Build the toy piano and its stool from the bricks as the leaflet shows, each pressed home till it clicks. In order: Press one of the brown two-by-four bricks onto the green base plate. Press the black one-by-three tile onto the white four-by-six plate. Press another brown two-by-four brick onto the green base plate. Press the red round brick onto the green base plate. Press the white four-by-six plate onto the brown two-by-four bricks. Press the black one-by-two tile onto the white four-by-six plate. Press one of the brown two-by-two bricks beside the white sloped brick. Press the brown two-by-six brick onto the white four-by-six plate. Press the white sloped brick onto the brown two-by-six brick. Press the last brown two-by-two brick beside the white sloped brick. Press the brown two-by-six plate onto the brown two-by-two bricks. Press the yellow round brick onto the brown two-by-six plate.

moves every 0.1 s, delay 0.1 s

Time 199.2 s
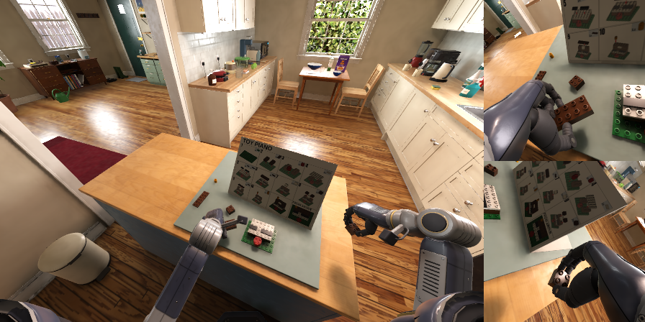C541 R598634318500600500469500595025t517525624i522566625m506565625r490543556l478542551e588627236 L483654328519598505527500404016t517475607i518433608m506456565r490458558l479459552e442636238

L502505497500503500500e475497512
L503506497500505500500e474496512
L503507497500506500500e486498503
L503506497500506500500e503501492
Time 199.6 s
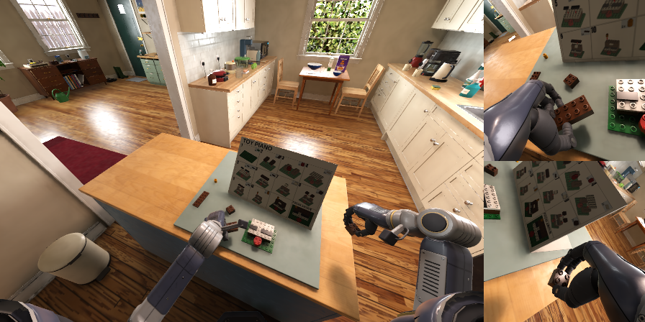C541 R598634318500600500469500595025t517525624i524565626m506565625r490543556l478542551e588627235 L485657327519598504520500402016t517475607i518433608m506456565r490458558l479459552e433635241

L506507497500508499500e505501492
L508507499500511499500e493498503
L509505502500512500500e486497513
L510502504500511500500t499498498e486496519
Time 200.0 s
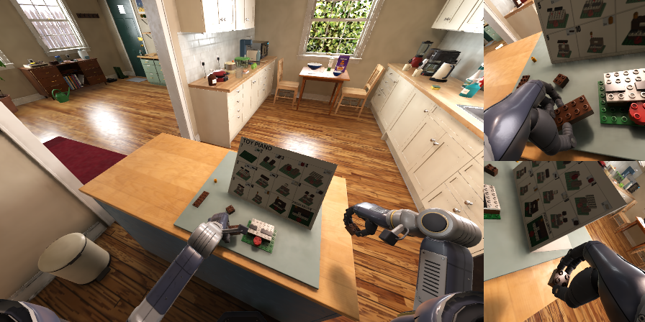C541 R598634318500600500469500595025t517525624i524565626m506565625r490543556l478542551e588627236 L488660327520598501507500400016t517475607i518433608m506456565r490458558l479459552e432635241

L511498505500510500500e486495522
L512495506500509500500e485493527
L514492506500509499500l500500501e485491532
Rt504542480i496477491 L517489507500509499500e488489535
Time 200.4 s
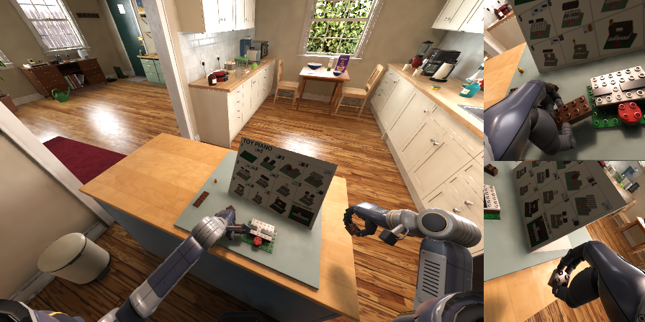C541 R598634318500600500469500595025t517525624i524565626m506565625r490543556l478542551e588627235 L494659330519598497490499401016t517475606i518433608m506456565r490458558l478459552e424631254

L520487508501509500500e492487538
L523484508501509500500e496485540
L524482506500508499500e500484540
L526480504500508499500e504483537
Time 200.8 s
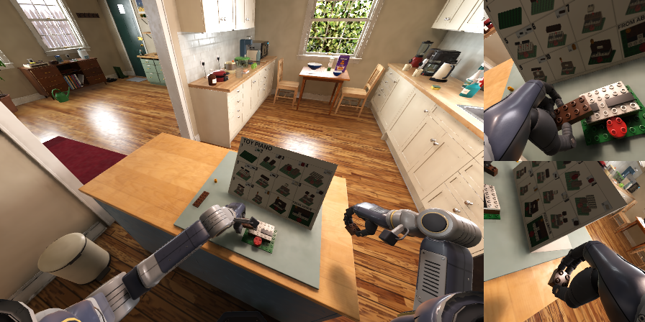C541 R598634318500600500469500595025t517526624i523566626m505565625r490543556l478542551e588627235 L504652333519598495476500403016t517475606i518433608m506456565r490458558l478459553e422624272

Rt503542481 L526479503500508499500e507482535
L525479501500507500500e510483531
L523481500501506500500e511485527
L521482499501506499500e510486522
